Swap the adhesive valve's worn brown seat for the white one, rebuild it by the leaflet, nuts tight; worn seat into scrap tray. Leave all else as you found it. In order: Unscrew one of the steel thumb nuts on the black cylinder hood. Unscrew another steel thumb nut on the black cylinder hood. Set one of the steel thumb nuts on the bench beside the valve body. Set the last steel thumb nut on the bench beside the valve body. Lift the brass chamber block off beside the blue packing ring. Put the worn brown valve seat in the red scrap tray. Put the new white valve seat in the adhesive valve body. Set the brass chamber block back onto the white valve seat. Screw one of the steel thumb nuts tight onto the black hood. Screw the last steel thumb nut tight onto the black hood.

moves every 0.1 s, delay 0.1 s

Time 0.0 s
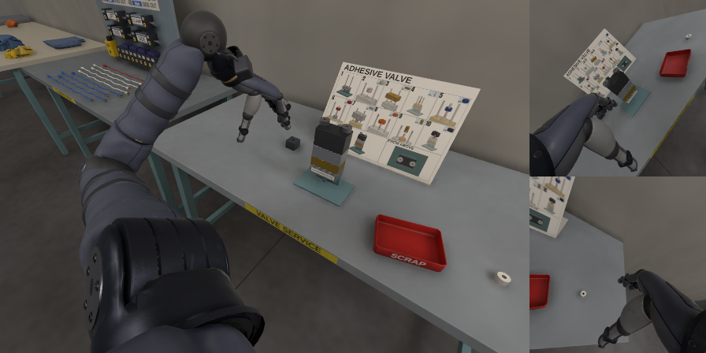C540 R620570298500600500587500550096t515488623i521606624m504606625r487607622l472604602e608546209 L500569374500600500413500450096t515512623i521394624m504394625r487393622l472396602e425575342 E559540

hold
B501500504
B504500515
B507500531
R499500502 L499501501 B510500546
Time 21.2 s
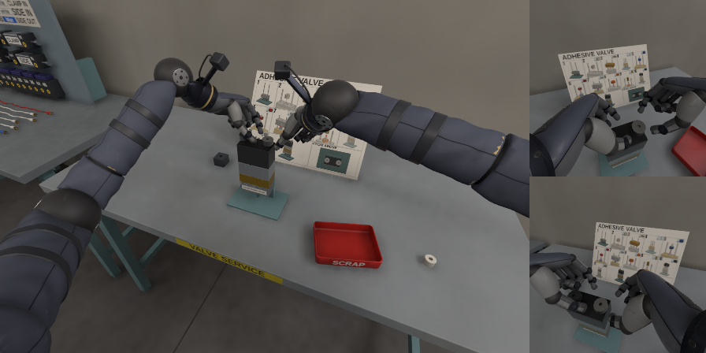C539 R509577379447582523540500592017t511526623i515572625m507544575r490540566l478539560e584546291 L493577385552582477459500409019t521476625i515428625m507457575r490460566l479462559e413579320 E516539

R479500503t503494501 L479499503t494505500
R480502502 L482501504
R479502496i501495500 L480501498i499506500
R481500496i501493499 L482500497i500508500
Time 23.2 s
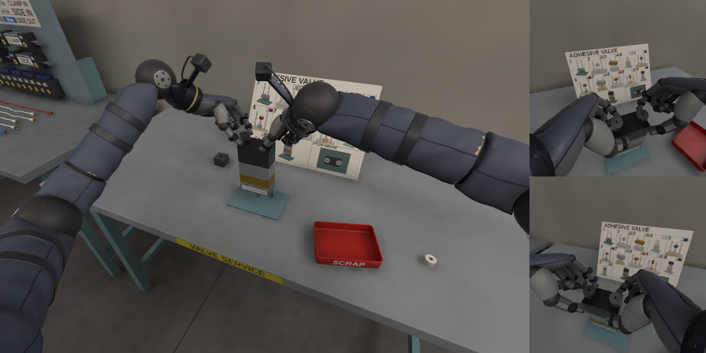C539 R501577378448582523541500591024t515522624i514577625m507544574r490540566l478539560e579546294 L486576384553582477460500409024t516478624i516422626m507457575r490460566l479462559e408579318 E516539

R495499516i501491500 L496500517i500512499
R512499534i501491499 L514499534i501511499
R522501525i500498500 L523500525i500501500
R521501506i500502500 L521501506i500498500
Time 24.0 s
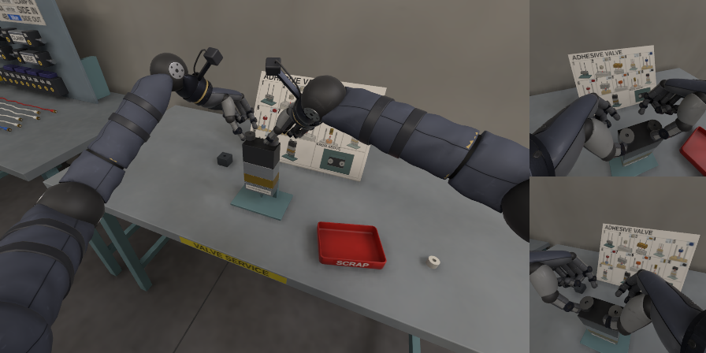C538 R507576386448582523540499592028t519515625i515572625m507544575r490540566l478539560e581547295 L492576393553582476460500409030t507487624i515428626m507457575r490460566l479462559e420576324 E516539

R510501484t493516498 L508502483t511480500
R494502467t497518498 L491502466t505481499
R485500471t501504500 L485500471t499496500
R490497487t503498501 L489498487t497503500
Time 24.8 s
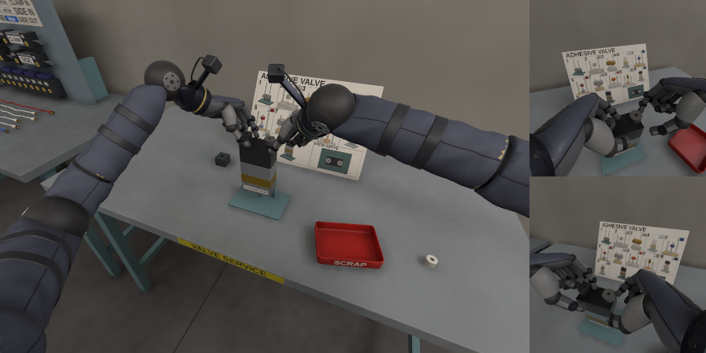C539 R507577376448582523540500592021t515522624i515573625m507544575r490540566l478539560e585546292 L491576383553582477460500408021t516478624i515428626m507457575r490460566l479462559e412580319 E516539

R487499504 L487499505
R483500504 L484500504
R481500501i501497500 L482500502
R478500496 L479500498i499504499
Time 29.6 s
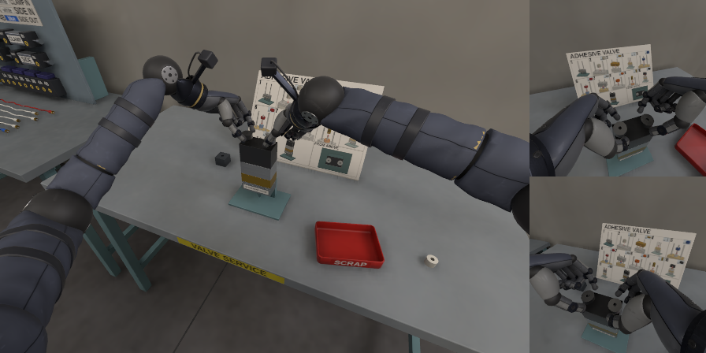C539 R504576382448582523540500592021t514522625i515572626m507544575r490540566l478539560e580546294 L489576388553582477460500408022t515479624i515428625m507457575r490460566l479462559e414577321 E516539

hold
R500500500500497500500t501508500i500493500 L500499499500497500500t500494500i500506500
R500500500500489500500t501503500i500497500 L499499498500490500500t500489500i500511500
R500500501500483500500t501509498i501491498m500500498r500500499l501500499 L499500497500483500500t500494500i500506500
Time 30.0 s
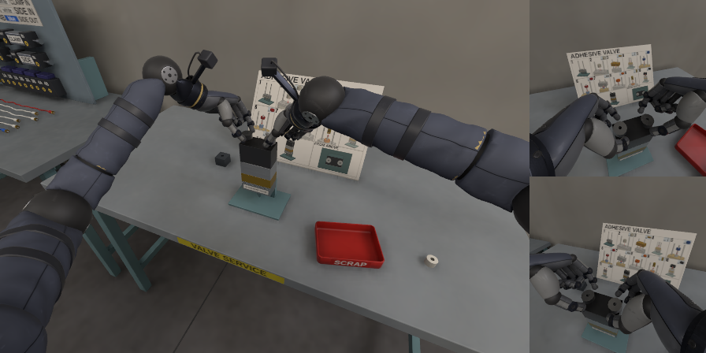C539 R504576382447582522538500592019t515523625i515571626m507544574r490540566l478539560e580546294 L489575388553582478461500408020t515478624i515429625m507457575r490460566l479462559e413578321 E516539

R501499502500481500500t501516496i502484496m500500497r500500497l501500497 L500500497500481500500t501494499i501506498m500500499r500500499l500499500
R501499502500481501500t502522493i503479493m500500497 L500500498500481500500t501487496i502513495m500500497r500500497l501499498
R501499502500481501500m500500497r500500497l501500497 L500499498500481500500t502480494i503519493
R501498502500481500500m500500497r500500497l501501497 L500498498500481500500m500500497r500500497l501500497
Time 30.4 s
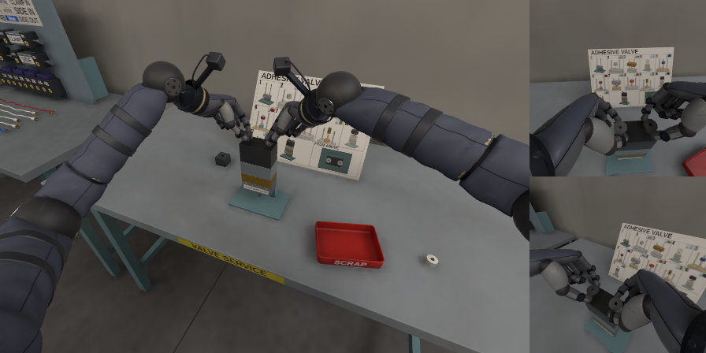C539 R504576382443582507512500599011t515528624i516565625m507544572r490540563l479539557e582549294 L489575388557582492487500401012t515472624i516435625m507457573r490460565l479461559e409579318 E516539

R501498502500482500500m500500497 L500498498500482500500t502480494i503519494m500500497r500500497
R500498501501486500500m500500497r500500497l500500498 L501498498500486500500m500500497l500500498
R500499501501493500500m500500497r500501497l500500498 L501499499500493500500m500500497r500500497l500500498
hold
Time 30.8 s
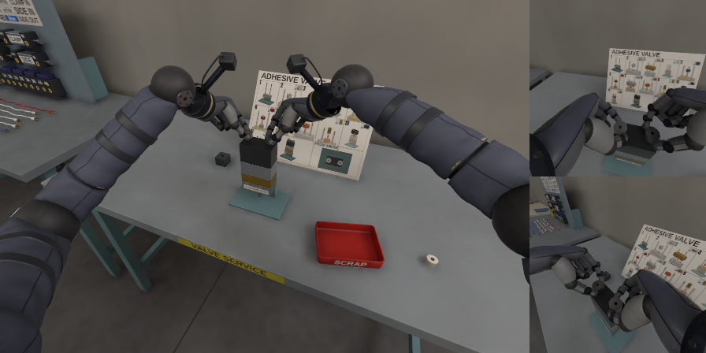C539 R504575382443582492487500599011t515529624i516565625m507544568r490540560l479540554e578553295 L489575388557582507513500401011t515472624i516435625m507457569r490460561l479461556e409579318 E516539

Rm500500497r500501498l500501498 Lm500500497r500499497l500499498
hold
R500499500 L500499500m500500497r500499498l500499498
R500497500m500501498r499501499l500501499 L500497500
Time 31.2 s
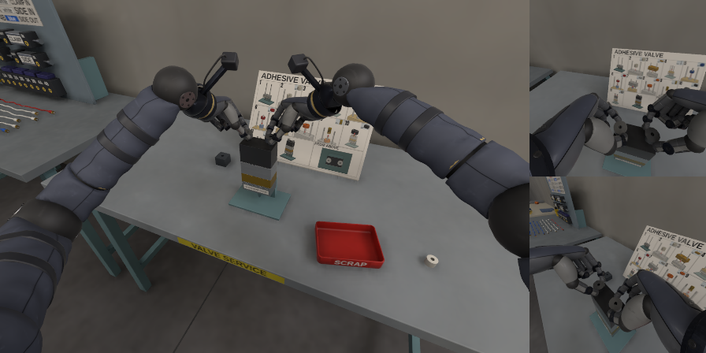C539 R504575382443582492485500599011t515529624i516565625m507544565r490541557l479541552e578553295 L489575388557582508515500401011t515472624i516435625m507457566r490459558l479460553e409579318 E516539

R500495500 L500495500m500499498r500499498l500499498
R500493500 L500493499
R500491500r500502499 L500491499
R500489499 L500489500
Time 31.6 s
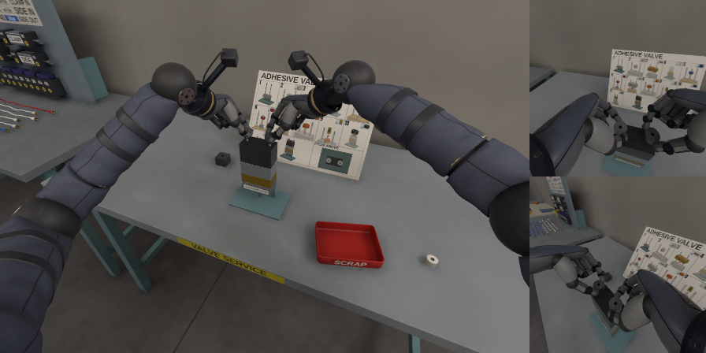C539 R504573382443582492485500599011t515529624i516565625m507545563r490542557l478541551e578552295 L489573387557582508514500401011t515472624i516435625m507456564r490458556l478459551e410579319 E516539

R504487498500501500500 L496488502500501500500
R515487494500503500500 L487488507500504500500
R527493490500506500500 L476493513500507500500
R538506488500509500500 L466505518500509500500
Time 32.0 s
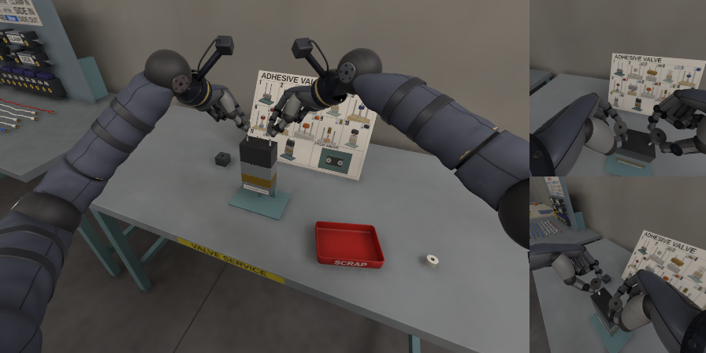C539 R507568381443582493487500599011t515529624i516565625m507545563r490543556l478542551e580549294 L486568389557582507512500401011t515472624i516435625m507456564r490458556l478459551e410576319 E516539

R540520488500511500500 L464521519500510500500
R531535492499511500500 L472535516500511500500
R519545496499511500500 L483545511500511500500
R509550499500511500500 L492549506500510500500
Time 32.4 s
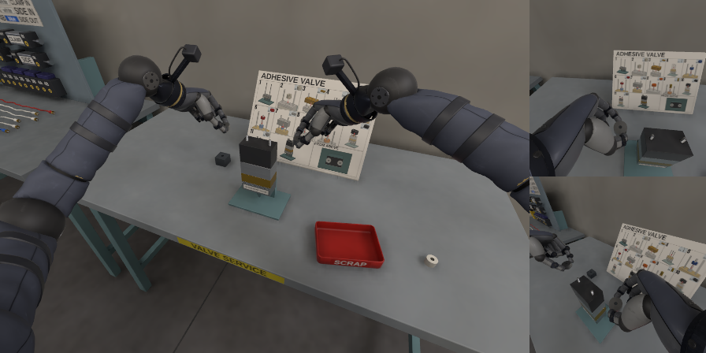C539 R522576377443582502503500600011t515529624i516565625m507545563r490543556l478542551e596553287 L473576396557582498497499400011t515472624i516435625m507456564r490458556l478459551e404578316 E516539

R503551500500510500500 L498551503500510500500t504480494m500499499r499499500e498517491
R500551501500510500500 L501552501501511500500e501516493
R501552501500511500500t504520494e496528499 L501552501501511500500
R500552501500511500500 L501551502500511500500
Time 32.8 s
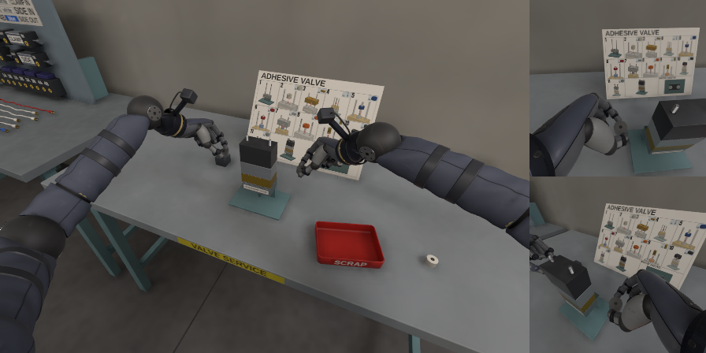C539 R524598377444582511519500598011t515529624i516565625m507545563r490543556l478542551e599562285 L471598398556582489480500402012t517472624i516435625m507455563r490457556l478459551e403586312 E516539

R501550501500511500500 L501549502500510500500
R501546501500510500500 L501546502500510500500
R501538500500509500500 L501538501500508500500t501480493
R500524500500506500500 L501524500501505500500
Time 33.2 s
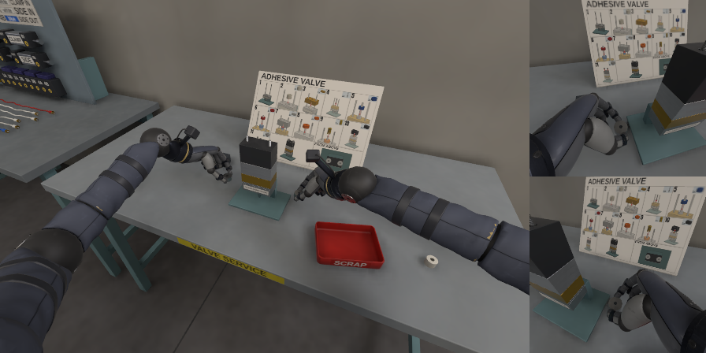C539 R525620378446582520534500594011t517529624i516565625m507545563r490543556l478542551e596575284 L471620398554582479465500406012t517472624i516435625m507455563r490457556l478459551e409593311 E516539

R500513500500503499500t501520494 L500513500501503500500
R500506499 L499506500
R500503499500501500500 L500502499
hold
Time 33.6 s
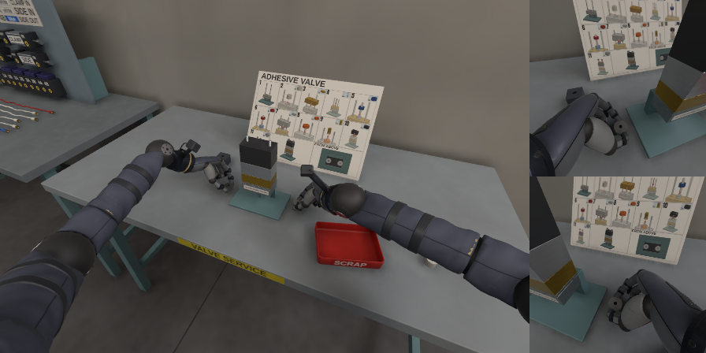C539 R525628378448582522539500592011t516529624i516565625m507545563r490543556l478542551e594580284 L471628398553582477460500408011t517471624i516435625m507455563r490457556l478459551e412595312 E516539

R500499500
L500500500
hold
hold
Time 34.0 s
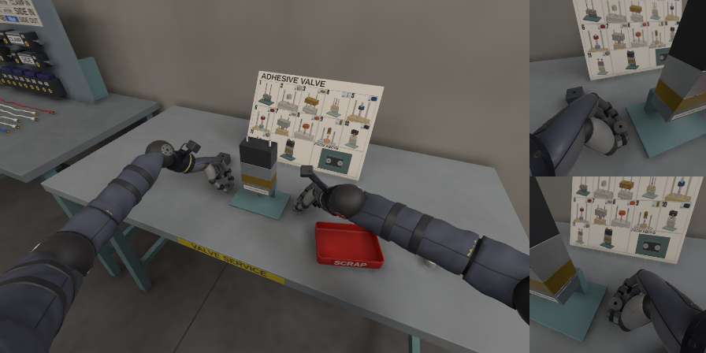C539 R525628378448582523540500592011t516529624i516565625m507545563r490543556l478542551e594580284 L471628398553582477460500408011t517471624i516435625m507455563r490457556l478459551e412595312 E516539

hold
hold
R499500500
Lt500481494
hold
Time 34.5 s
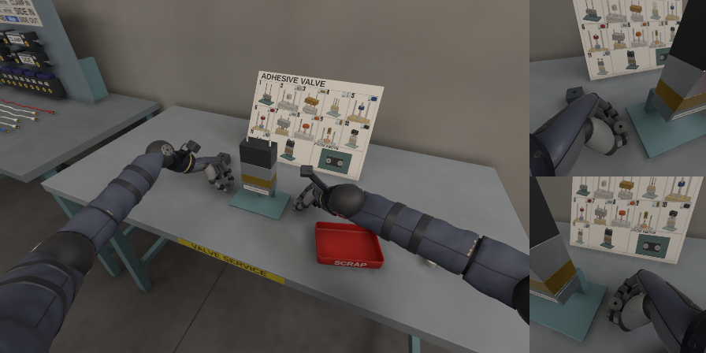C539 R525628378448582523540500592011t516529624i516565625m507545563r490543556l478542551e594580284 L471628398553582477460500408011t517471624i516435625m507455563r490457556l478459551e412595312 E516539

hold
Rt501513497i501488497 L500500500t501488497i501512497
Rt500502500i500498500 Lt501498500i500502500
Rt500499500i500501500 Lt501501500i500499500
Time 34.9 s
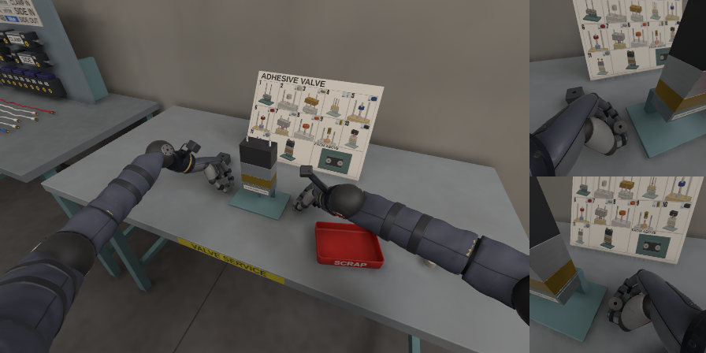C539 R525628378448582523540500592011t516529624i516565625m507545563r490543556l478542551e593580284 L471628398553582477460500408012t516471624i516435625m507455563r490457556l478459551e412595312 E516539

R500497500t500498500i500502500 L500497500t500502500i500498500
R500487500t500497500i500503500 L500487500t500503500i500497500
R500475500501500501500t500493500i500506500m500499502r500499501l500499501 L500476499499500499500t500507500i500494500m500501502r500501501l500501501
R496465499502500504500t500485500i500515500m500499505r500500503l501498503 L503466497498500496500t500515500i500486500m500501505r500501504
